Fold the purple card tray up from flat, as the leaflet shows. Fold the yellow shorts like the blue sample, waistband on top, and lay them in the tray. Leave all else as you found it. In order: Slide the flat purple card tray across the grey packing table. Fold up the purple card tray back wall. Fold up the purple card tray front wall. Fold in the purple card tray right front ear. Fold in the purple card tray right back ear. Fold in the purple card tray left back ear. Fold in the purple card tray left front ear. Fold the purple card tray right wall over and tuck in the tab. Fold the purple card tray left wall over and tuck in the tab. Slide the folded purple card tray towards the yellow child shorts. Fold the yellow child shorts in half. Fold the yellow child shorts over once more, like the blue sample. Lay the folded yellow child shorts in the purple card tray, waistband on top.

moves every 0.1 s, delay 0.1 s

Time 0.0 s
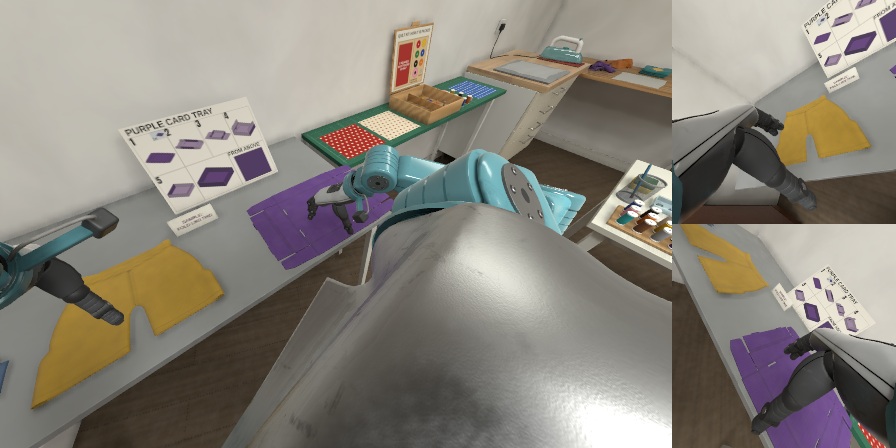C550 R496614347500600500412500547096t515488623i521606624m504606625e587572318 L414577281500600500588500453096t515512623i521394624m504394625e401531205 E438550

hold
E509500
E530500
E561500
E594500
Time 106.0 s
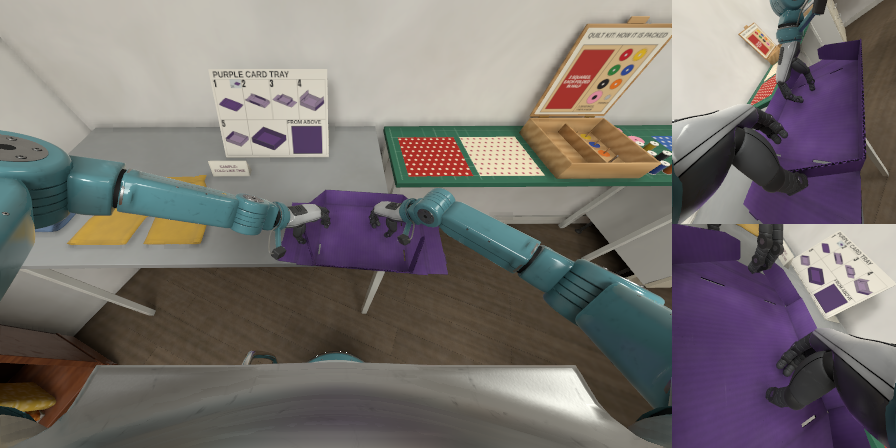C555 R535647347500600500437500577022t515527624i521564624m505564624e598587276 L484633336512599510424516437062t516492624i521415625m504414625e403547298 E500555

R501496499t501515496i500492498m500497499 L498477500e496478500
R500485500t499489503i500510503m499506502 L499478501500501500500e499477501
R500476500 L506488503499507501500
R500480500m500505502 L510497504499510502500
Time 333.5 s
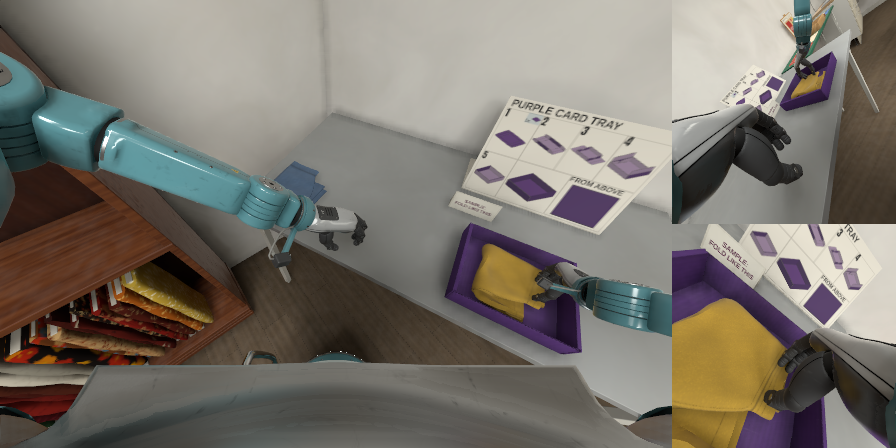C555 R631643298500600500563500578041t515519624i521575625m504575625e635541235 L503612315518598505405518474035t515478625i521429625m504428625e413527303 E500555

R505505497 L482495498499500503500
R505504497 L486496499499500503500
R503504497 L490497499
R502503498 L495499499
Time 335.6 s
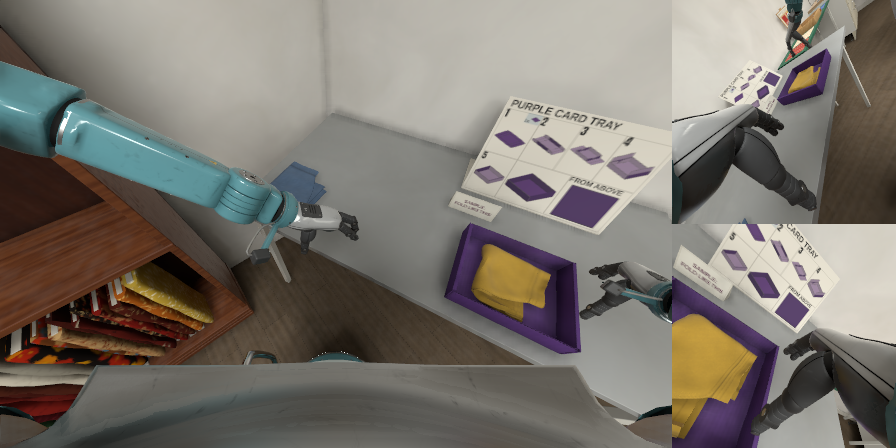C555 R638618287504600504568494573096t515487623i521604625m504606625e631520215 L496611314514599504405514474096t515512623i521394624m504394625e410521300 E500555

R513490478501504499500
R514490478501505498500
R514490478501505498500
R514490479501505499500
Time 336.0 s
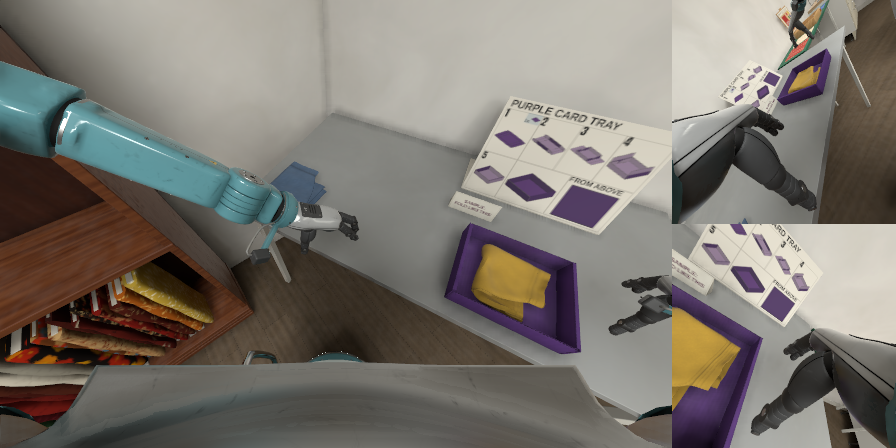C555 R643614279506600506572492569096t515487623i521604625m504606625e628515210 L496611314514599504405514474096t515512623i521394624m504394626e410521301 E500555

R514490479501504499500
R514490478501504499500
R514489478501505499500
R513489479501505498500
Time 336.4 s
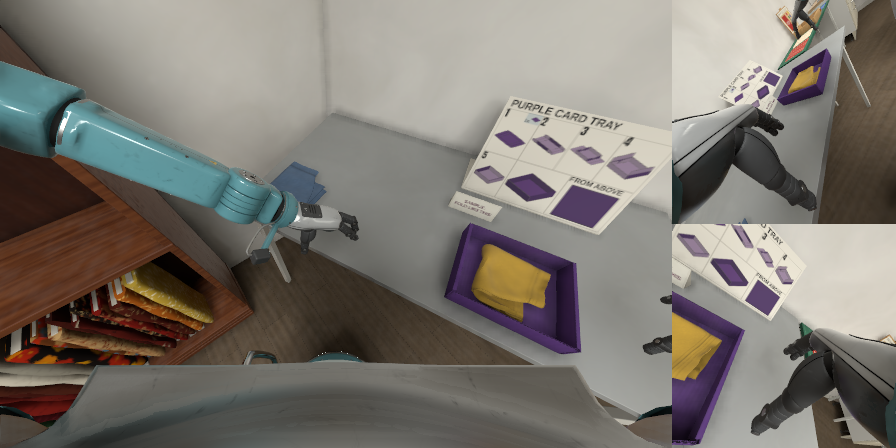C555 R650610269508599507577489563096t515487623i521604625m504606625e623509201 L496611314514599504405514474096t515512623i521394624m504394626e410521300 E500555

R513490481501504498500
R512492482501504499500
R510493485
R507495489500502499500
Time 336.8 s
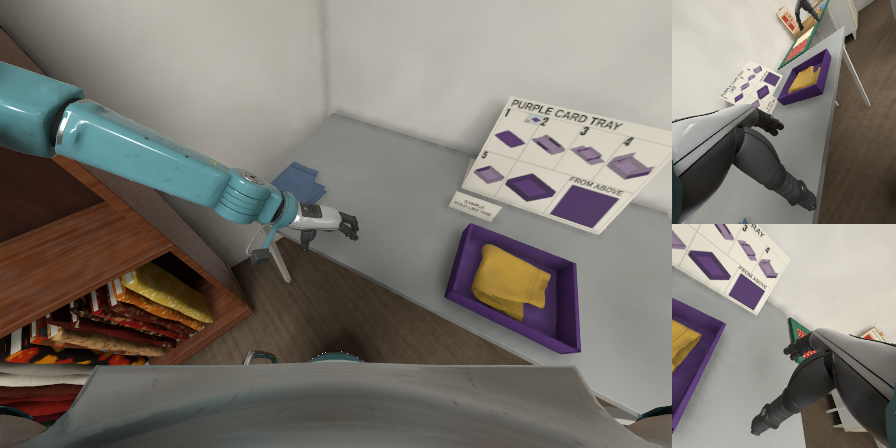C555 R655606262511599508580487559096t515487623i521604625m504606625e619507197 L496611314514599504405514474096t515512623i521394624m504394626e410521301 E500555

R503497494
R501499498500501500500
hold
hold
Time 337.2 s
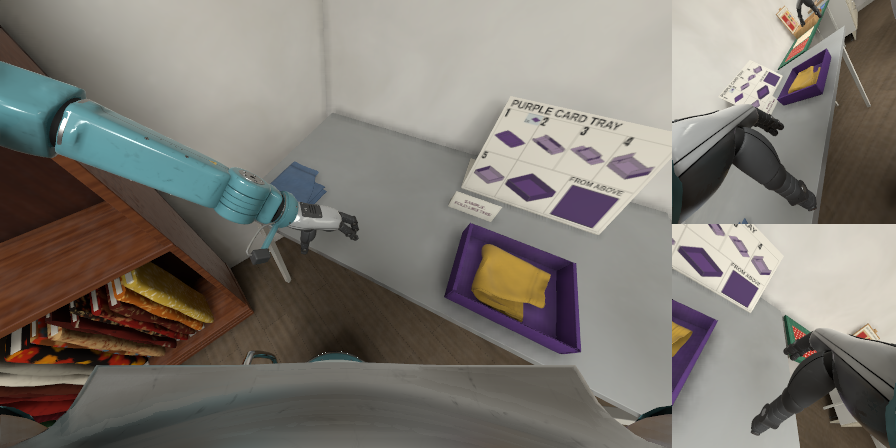C555 R657605259511599508581486557096t515487623i521604625m504606625e617506195 L496611314514599504405514474096t515512623i521394624m504394626e410521301 E500555

hold
hold
hold
hold
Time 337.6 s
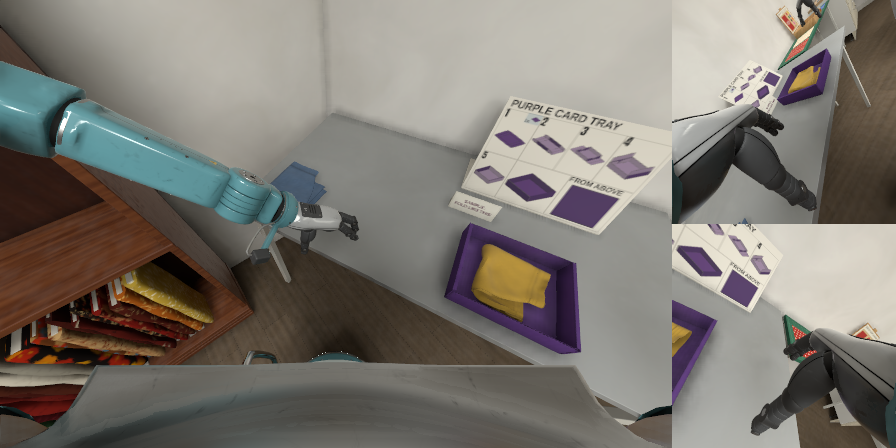C555 R657604259511599508581486557096t515487623i521604625m504606625e617506195 L496611314514599504405514474096t515512623i521394624m504394626e410521301 E500555

hold
hold
hold
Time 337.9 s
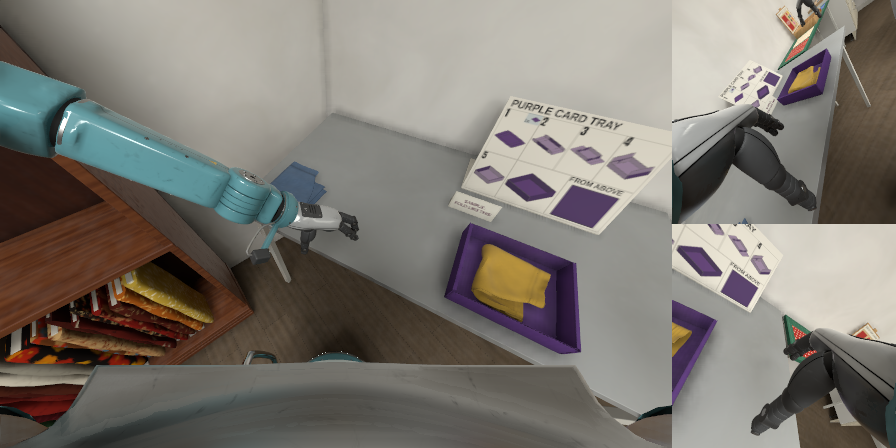C555 R657604259511599508581486557096t515487623i521604625m504606625e617506195 L496611314514599504405514474096t515512623i521394624m504394626e410521301 E500555

hold
hold
hold
hold
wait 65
done
